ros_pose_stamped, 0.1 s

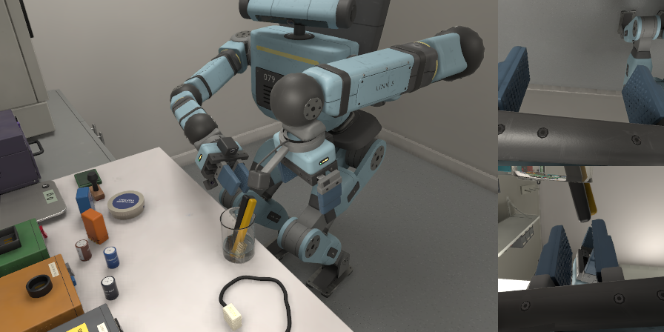R 658 364 146, 17 93 -32, -96 8 -26, 23. L 640 528 213, -23 2 -97, -18 -98 2, 94. Camera 1084 869 600, -57 -63 -53, -74 68 -2
right_pose: {position: {x: 0.6580, y: 0.3642, z: 0.1464}, orientation: {x: -0.602, y: 0.545, z: 0.310, w: 0.494}}
right_gripper: {position: 0.0234}
left_pose: {position: {x: 0.6404, y: 0.5282, z: 0.2131}, orientation: {x: -0.989, y: 0.093, z: 0.115, w: 0.000}}
left_gripper: {position: 0.0936}

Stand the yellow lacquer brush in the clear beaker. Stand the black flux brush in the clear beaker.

right_pose: {position: {x: 0.6448, y: 0.3399, z: 0.1784}, orientation: {x: -0.602, y: 0.545, z: 0.311, w: 0.494}}
left_pose: {position: {x: 0.6403, y: 0.5280, z: 0.2133}, orientation: {x: -0.989, y: 0.093, z: 0.115, w: 0.000}}
